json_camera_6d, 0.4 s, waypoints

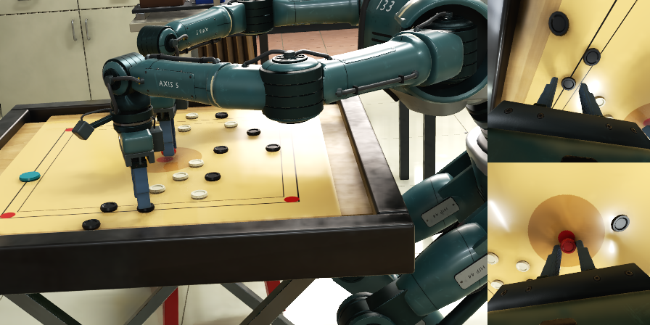R -146 -32 1603, 8 94 34, 3 -34 94, 30. L -171 55 1363, 7 94 34, -23 -31 92, 42. Base. Camera 527, -7 -94 -34
{"right": {"position": [-0.146, -0.032, 1.603], "rotation": [-0.996, 0.067, 0.051, 0.025, -0.341, 0.940], "gripper": 0.030}, "left": {"position": [-0.171, 0.055, 1.363], "rotation": [-0.970, 0.145, -0.197, -0.234, -0.313, 0.920], "gripper": 0.042}, "base": [0.000, 0.000, 0.000]}

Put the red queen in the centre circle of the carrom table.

{"right": {"position": [-0.148, -0.029, 1.603], "rotation": [-0.997, 0.062, 0.049, 0.025, -0.340, 0.940], "gripper": 0.029}, "left": {"position": [-0.171, 0.058, 1.364], "rotation": [-0.970, 0.145, -0.197, -0.234, -0.314, 0.920], "gripper": 0.042}, "base": [0.000, 0.000, 0.000]}
